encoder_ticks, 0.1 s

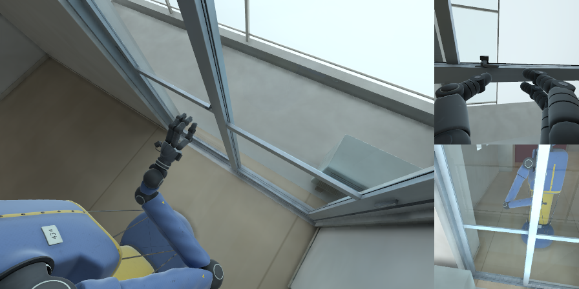R joints 19 28 -60 136 70 -30 -16, 700 -105 1025, 99 0 17, -17 0 99, 61, tips 0 -43 177, 15 41 178, -15 41 178. Torso joints 634. Camera 502 -524 1739, 23 34 -91, 57 -81 -16
2260,2365,1367,3600,2850,1706,1871,61,0,-43,177,15,41,178,-15,41,178,634

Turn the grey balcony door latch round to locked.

2222,2351,1378,3625,2844,1730,1838,61,0,-43,176,15,41,178,-15,41,178,633
